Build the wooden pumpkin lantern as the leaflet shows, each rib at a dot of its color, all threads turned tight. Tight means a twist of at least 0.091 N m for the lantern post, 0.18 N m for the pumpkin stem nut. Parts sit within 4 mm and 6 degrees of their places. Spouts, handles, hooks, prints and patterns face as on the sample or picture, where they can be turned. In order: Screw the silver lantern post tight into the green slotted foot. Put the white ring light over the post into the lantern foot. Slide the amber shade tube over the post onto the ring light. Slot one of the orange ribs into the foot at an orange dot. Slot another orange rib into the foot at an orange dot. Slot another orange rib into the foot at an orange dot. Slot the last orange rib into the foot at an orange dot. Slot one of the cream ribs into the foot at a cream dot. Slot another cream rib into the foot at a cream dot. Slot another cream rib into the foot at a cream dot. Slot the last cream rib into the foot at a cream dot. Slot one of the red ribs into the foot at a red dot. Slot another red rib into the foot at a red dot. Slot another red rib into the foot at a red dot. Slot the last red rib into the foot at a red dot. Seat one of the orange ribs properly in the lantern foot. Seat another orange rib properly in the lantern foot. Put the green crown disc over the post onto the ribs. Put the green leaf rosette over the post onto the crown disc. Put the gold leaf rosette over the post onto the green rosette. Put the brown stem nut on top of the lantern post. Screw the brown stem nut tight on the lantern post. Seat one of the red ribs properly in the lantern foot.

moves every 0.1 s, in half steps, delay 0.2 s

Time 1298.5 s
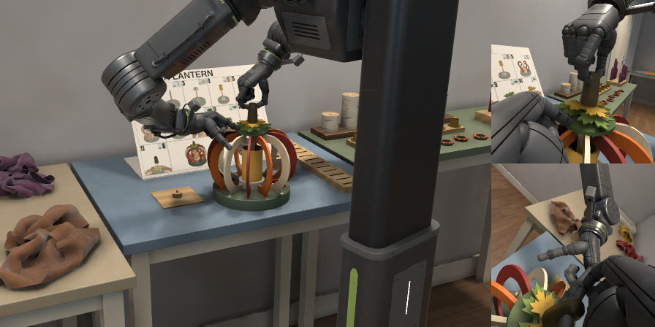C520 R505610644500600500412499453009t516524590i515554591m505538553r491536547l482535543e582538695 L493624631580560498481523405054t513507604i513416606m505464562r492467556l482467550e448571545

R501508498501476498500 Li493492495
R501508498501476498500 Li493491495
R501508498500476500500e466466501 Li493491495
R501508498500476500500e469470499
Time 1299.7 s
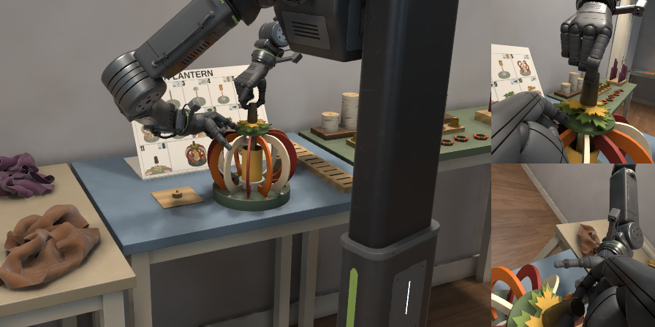C520 R505610644500600500431500428009t516524590i515554591m505538553r491536547l482535543e573528695 L493624630580560498481523405056t513507604i512413604m505464562r492467556l482467550e448571545

hold
R501508498500490500500
R501508498500484500500 Li496493495
R501508498500478500500
R501508498500476500500
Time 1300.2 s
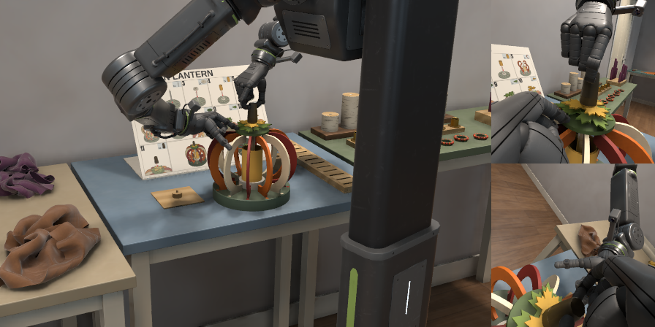C520 R505610643500600500432500427009t516524590i515554591m505538553r491536547l482535543e573528695 L493624630580560498481523404056t513507604i512413604m505464562r492467556l482467550e448571545

R501508498500474500500 Li496493496
R501508498498474499500 Li496493496
R500508500498474499500
R501508498498474499500e488514497
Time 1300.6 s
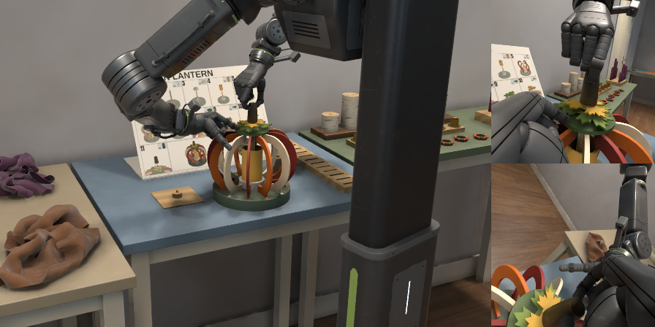C520 R505610643500600500440500420009t516524590i515554591m505538553r491536547l482535543e573529695 L493624630580560498481523404056t513507604i512412604m505464562r492467556l482467550e448571545

R501508498500474500500e487514496
R501508498500474500500
R501508498500474500500 Li497494496
R501506498500474500500 Li497494496
